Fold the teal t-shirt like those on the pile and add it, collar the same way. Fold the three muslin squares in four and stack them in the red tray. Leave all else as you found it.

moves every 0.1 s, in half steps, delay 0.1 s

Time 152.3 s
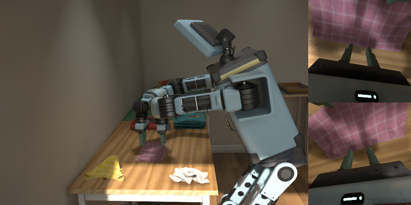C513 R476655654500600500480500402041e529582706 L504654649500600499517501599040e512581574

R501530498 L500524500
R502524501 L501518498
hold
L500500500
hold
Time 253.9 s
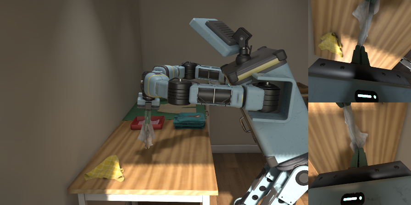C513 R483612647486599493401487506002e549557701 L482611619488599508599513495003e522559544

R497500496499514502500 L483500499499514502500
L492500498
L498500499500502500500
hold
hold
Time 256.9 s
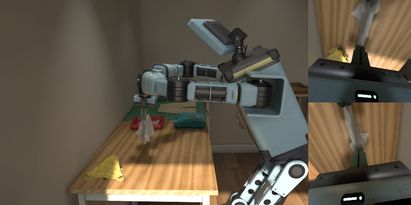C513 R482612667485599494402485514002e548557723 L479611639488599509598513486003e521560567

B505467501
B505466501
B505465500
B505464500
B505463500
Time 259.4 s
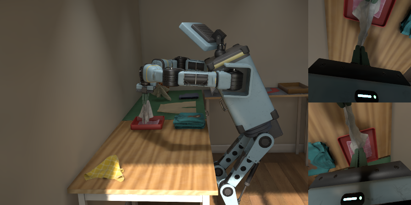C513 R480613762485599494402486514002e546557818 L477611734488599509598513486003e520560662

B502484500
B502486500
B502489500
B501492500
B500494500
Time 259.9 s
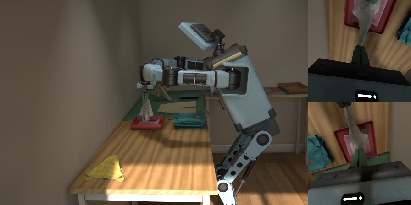C513 R480612770485599494402486514002e546557825 L476611742488599509598513487003e520560669

hold
hold
hold
hold
hold
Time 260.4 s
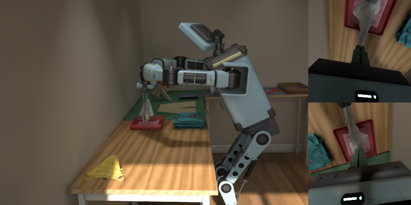C513 R480612771485599494402486513002e546557826 L477611743488599509598513487003e520560670

hold
hold
R497500521500500504500 L495500520500500504500
R491500542502500510500 L491500542502500510500
R485502564501502516500 L485502564501500516500
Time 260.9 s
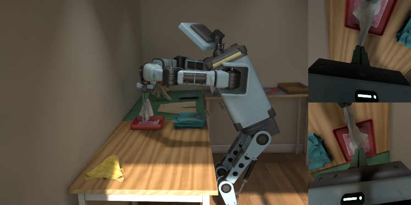C513 R480612774482598495402483513002e548557829 L476611746486599509598515487003e520560674

R478502574501502521500 L475502575501500521500
R471502570503500521500 L469502569502502523500
R465502559505500522500e522502528 L465502559504502524500
R460506543504502524500 L460508543504500524500
R457510530503502526500 L455514529503500526500
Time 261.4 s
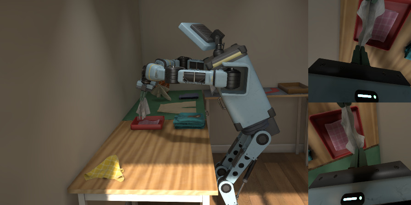C513 R472613791464593497407465513002e555559839 L469612763467594512593534487003e525561690

R456524523503500526500 L455528521503500526500
R455530516502500523500 L456538517504500524500
R464528510502500519500 L463536509504500520500
R476520504503500512500 L476524504503500512500
R488512501501500507500 L487512500
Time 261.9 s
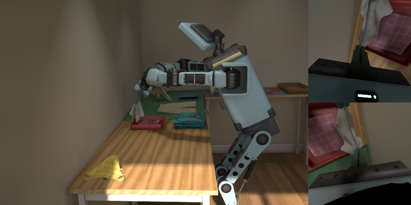C513 R462619796446584500416447512002e555564839 L458620768449585514584553488003e527567694

hold
L500500500
hold
hold
hold
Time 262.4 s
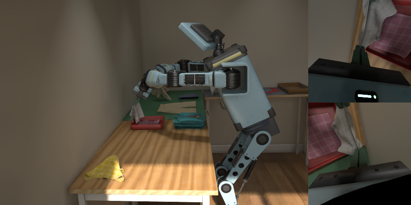C513 R461620796444583500417445512002e555565839 L457621768448584515584554488003e527568695

hold
hold
hold
hold
hold
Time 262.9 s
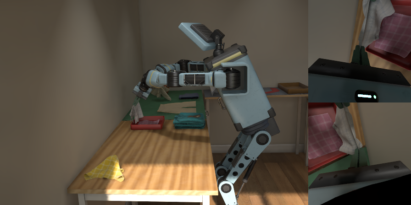C513 R461620796445583500417445512002e555565839 L457621768448584515584554489003e527568695

hold
hold
hold
hold
hold
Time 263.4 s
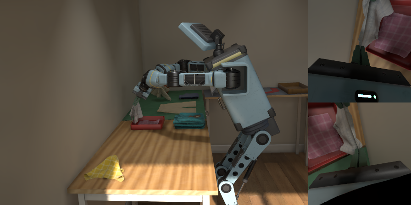C513 R461620796445583500417445512002e555565839 L457621768448584515584554489003e527568695

hold
R489492499501496503500 L495488497504498502500e497486492
R477482498501490503500 L488476497509496504500
R461478497503484504500 L480472495515492505500
R452482499504480506500 L475476497518490504500
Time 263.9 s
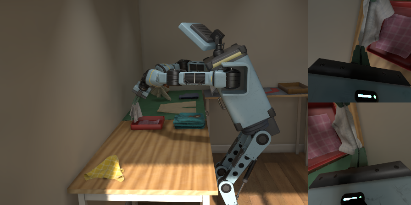C513 R457618795444583497418444507002e553564837 L455617768446582517583556493003e526565692

R442494501502478505500e475500468 L464488501516488503500
R437504503500480504500e472510460 L460502505512488503500
R447510504500482504500e476518466 L468514507509488504500
R467520504500484504500 L479520503507490503500
R487532500 L493534501505494503500
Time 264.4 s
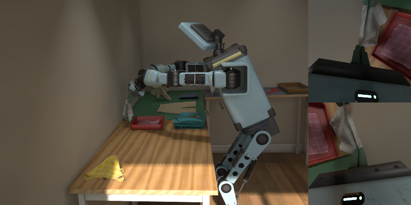C513 R443619796442581487420441492002e547568829 L447617768442579521581558509003e528569697

R501540498 L503542499502498501500
R514542498501506498500 L512546497496502498500
R522532500501510498500 L517536497494506499500
R538524498501514498500 L527528495492508498500
R555522497501516498500 L537524496492510498500
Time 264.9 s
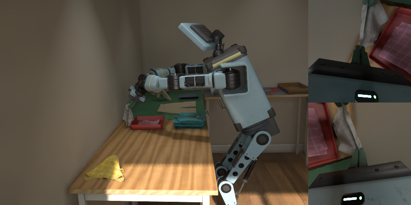C513 R446628795442581489420441494002e549571832 L449627768442579521581558507003e527574695

R562520496499516497500 L544520496490510498500
R563522497499516497500e525494532 L546522496491510496500e490490475
R562524496500514496500 L545524495491508496500
R558522494500512496500 L542522496490506498500
R557528496498512495500 L546524497488506497500
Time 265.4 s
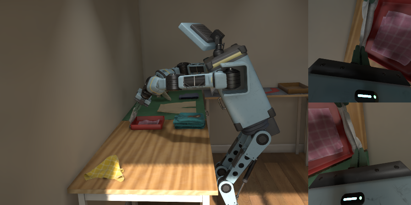C513 R462633794442582498418443505002e556571840 L460633766445582518583556495003e524572688

R555526495500512496500 L546522497488506497500
R554524495500510496500 L546522496493504497500
R549522495 L546522496496502498500
R545522495 L543520494
R537520496 L540518495
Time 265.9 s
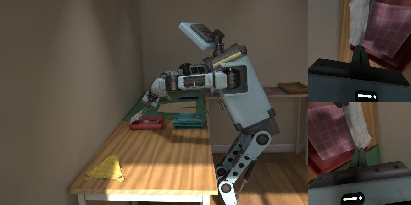C513 R476640793445583501417445512002e561574845 L473639765447584515583554488003e523573685

R529514496e509498509 L530514497
R518508495e505498504 L519508498
R507504499e502500501 L510504498
hold
R500500500
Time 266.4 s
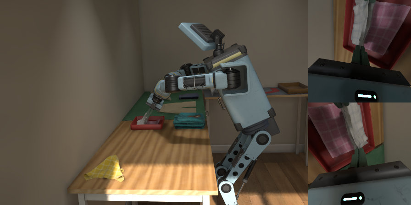C513 R482642792445583501417445512002e562574846 L479642764447584515583554488003e523574683

hold
hold
hold
R509506500 L509504500
R519514498 L519512498
R529522496 L527520495e499500497
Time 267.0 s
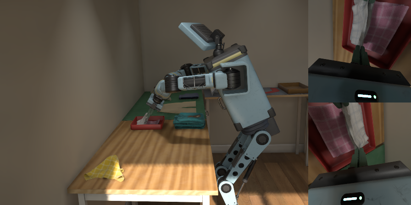C513 R484644792445583501417445512002e563575847 L481643764448584515583554488003e523574683

R531528495 L533524496
R531530495 L533526496
R530530497 L531530495499500497500
R526528497499502497500 L526528497499500497500
R523528498500500496500 L523528498499500497500
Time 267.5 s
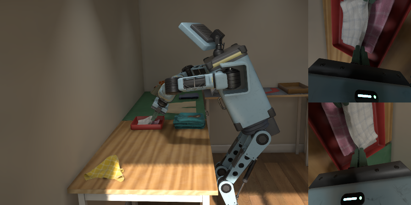C513 R492651790445584501417446513002e565579848 L489650763448584514584553488003e523577683

R517522497 L519526498
R512518497 L512518497
R510512498 L509512500
R505506498 L504510500
R502502501
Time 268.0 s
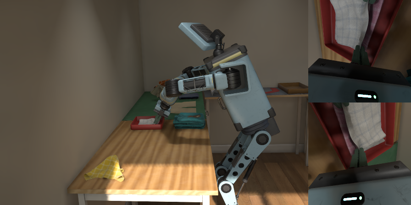C513 R496656790446584501416446512002e566581848 L492655763449585514584553488003e523580683

hold
hold
hold
R500500500500500500510 L500500500500500500510
R500500500500502500505 L500500500500500500504
L501500498500500500504
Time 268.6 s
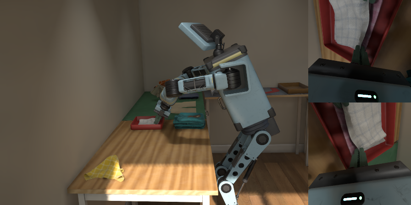C513 R496656790446584501416447512011e566581848 L492655763449585514584553488012e523580683

R500500500500500500507
L500498500
R500500500
R500500500500500500504 L502500501500500500505
hold
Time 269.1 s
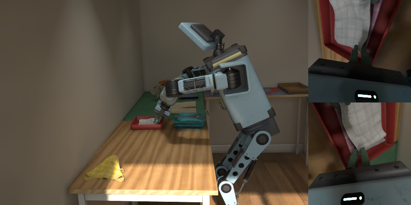C513 R496656790446584502416447513015e566581848 L492655762449585514584553488016e523580683

R504496500 L504496500
R510490498 L510490498501500498500
R514478498499500497503 L514480498499500497500
R519468498 L519468498499500497500
R517456501500500491503 L517454497500500491505e492466489
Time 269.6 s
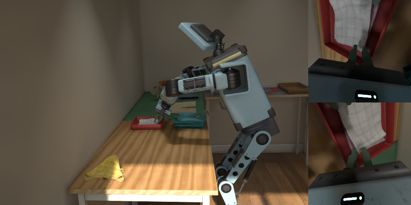C513 R498652790447585501416447513018e568579850 L495652762450585514585552488016e523577682

R513446506498500481500e499454506 L505442494498500481500e492458485
R505434513497500474504 L498432490495500473504
R499426520495500469500 L495424487495500469500
R498430523495498469500 L493428483497500470500
R493432523496498471500 L487430481498500472500
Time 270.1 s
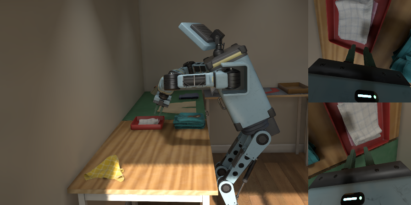C513 R500636793466594499407466514025e568567851 L496635760469594511594532487025e521567677

R492444521498500477503 L483444481498500477503
R492458516497500483500 L484460483497500483500
R495476511498500490500 L490478489498500490500
hold
L500498500
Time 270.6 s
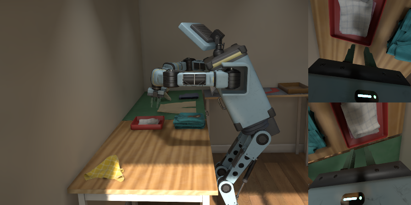C513 R498624798481598496403482514028e567563850 L493623755485598510598516486028e520564675

hold
hold
B500501500
B500503500
B500506500
B500509500
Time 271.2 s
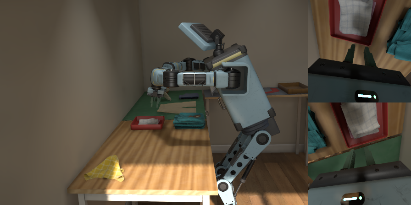C513 R498624797481598496403482514028e566563849 L493623755484598509598517486028e520564674

B500511500
B500514500
B500517500
B501520500
B501522500
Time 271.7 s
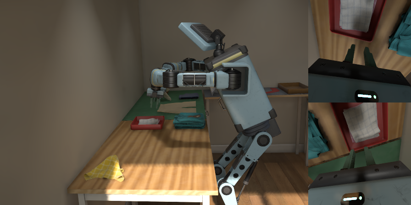C513 R497624789481598496403482514028e565563841 L492623748484598509598517486028e519564666

L498500499 B500525500
B500527500
R500498500 B500529500
B501531500
B501533500
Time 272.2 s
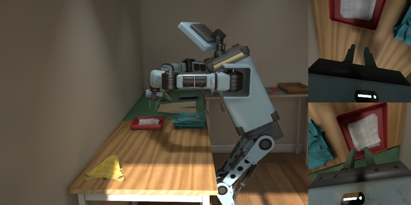C513 R495624775481598496403482514028e563563826 L490623733484598510598517486028e517564651

B501534500
B500535500
B500537500
B500538500
B501539500
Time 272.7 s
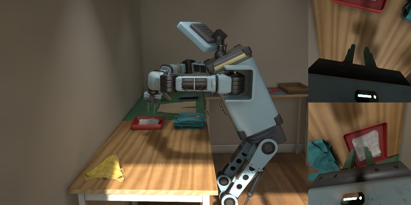C513 R493624756481598496403482514028e561563806 L487623714484598509598517486028e515564631

B501539500
B501539500
B500539500
B500539500
B500539500
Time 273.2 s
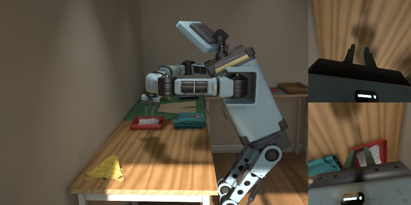C513 R490624735481598496403482514028e558563785 L484623692484598510598517486028e512564610

B501538500
B501538500
B501536500
B500535500
B500534500
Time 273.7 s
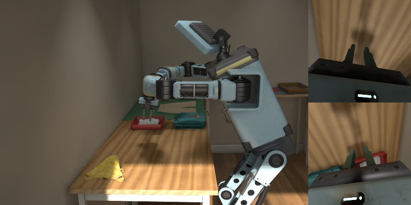C513 R487624714481598496403482514028e555563765 L481623672484598510598517486028e509564590

B500533500
B501531501
B501529501
B500527500
B500524499
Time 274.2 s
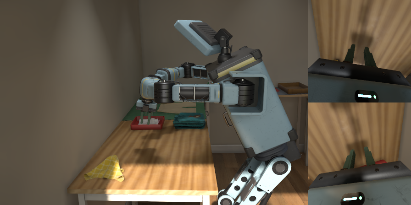C513 R484624697481598496403482514028e553563748 L479623655484598510598517486028e507564573

B500522500
B500519500
B501516500
B501514500
B500511500
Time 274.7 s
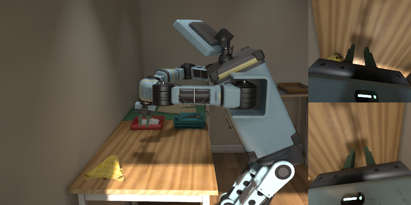C513 R483624686481598496403482514028e551563738 L477623644484598510598517486028e505564563

B500508500
B500505500
B500503500
hold
hold
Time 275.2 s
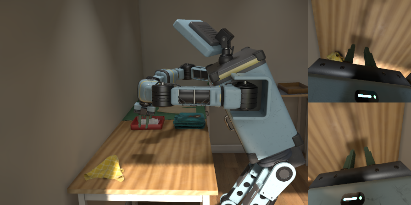C513 R483624683481598496403482514028e551563736 L477623641484598510598517486028e505564561

L494502480498502499500
L488506456498506499500
L479510432497508496500
L473514416495510496500
L472518409495512496500e497504428
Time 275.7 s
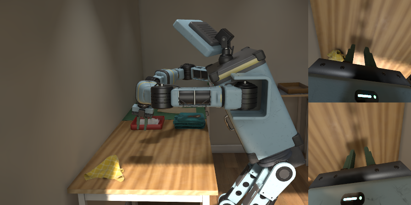C513 R483624683481598496403482514028e551563736 L474625630486599508597515482028e504566550

L473518412495512496497e500502436
L472518416495510497500e502504439
L473522418493510497500e504508449
L474526419494512495500e505512452
L473524423495512496500e507510452
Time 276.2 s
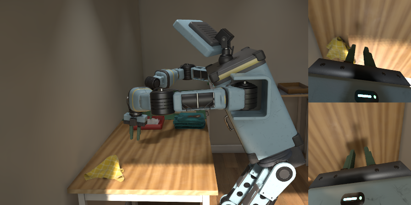C513 R483624683481598496403482514028e551562736 L466630607490599504595510471025e504567533

L473530423495510496500e507512457
L472524424495510497500
L474526425495512496500
L474530425495512496500
L470534424498512495500
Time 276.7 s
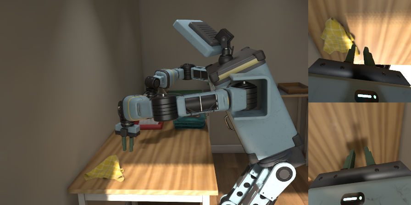C513 R483624683481598496403482514028e551563736 L458638586495600501591505460025e506571523

L468536423498514495500
L469538430498514495500
L476540444500512496500e503516495
L481540465500510496500
L488538483499508497500
